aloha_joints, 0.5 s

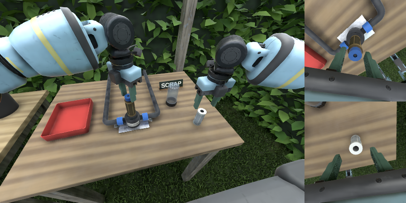R joints 126 59 -88 113 96 -96 -124, 467 -294 128, 0 0 -100, -3 -100 0, 67. L joints 131 9 -88 77 101 -97 -164, 532 3 175, 0 1 -100, -80 -60 -1, 42. Torso joints 383. Base. Camera 203 -17 449, 70 -15 -69, -21 -98 0
[2.283, 0.156, -1.539, 1.342, 1.756, -1.688, -2.864, 0.38, 2.193, 1.033, -1.530, 1.967, 1.680, -1.683, -2.173, 0.61, 0.383, 0.000, 0.000, 0.000]

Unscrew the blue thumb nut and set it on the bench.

[2.283, 0.156, -1.539, 1.342, 1.756, -1.687, -2.830, 0.00, 2.193, 1.033, -1.530, 1.967, 1.679, -1.683, -2.173, 0.61, 0.383, 0.000, 0.000, 0.000]
